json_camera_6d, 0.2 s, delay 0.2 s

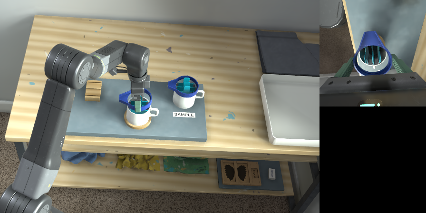R -82 -32 1734, -2 61 79, -2 -79 61, 96. Base. Camera 1512, 9 -61 -79
{"arm": {"position": [-0.082, -0.032, 1.734], "rotation": [-1.000, -0.002, -0.030, -0.016, -0.791, 0.611], "gripper": 0.096}, "base": [0.000, 0.000, 0.000]}

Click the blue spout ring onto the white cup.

{"arm": {"position": [-0.085, -0.015, 1.755], "rotation": [-1.000, 0.026, 0.008, -0.016, -0.789, 0.614], "gripper": 0.086}, "base": [0.000, 0.000, 0.000]}
